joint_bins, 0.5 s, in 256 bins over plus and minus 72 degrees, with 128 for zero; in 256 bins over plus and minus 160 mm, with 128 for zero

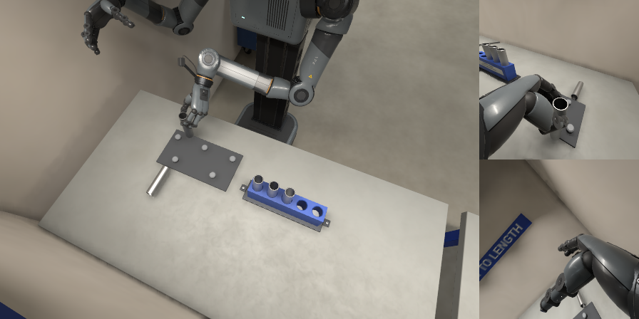R joints 2 31 40 124 -105 67 -116, 499 -303 416, 52 84 -13, 85 -53 -5, 96, tips 17 -13 122, 29 106 123, 6 107 125, -18 107 121. L joints 30 5 -65 101 -23 -94 131, 512 -129 128, 47 -48 -74, -70 -71 2, 25, tips 17 -27 123, 25 -67 124, 6 -69 124, -13 -40 61. Torso joints 730. Base. Camera 885 301 906, -37 -21 -91, -45 89 -2

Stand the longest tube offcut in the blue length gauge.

128 128 128 128 128 128 128 255 128 128 128 128 128 128 128 128 128 128 128 128 131 130 133 137 132 121 122 26 128 128 128 128 128 128 128 128 128 128 127 127 127 128 128 128
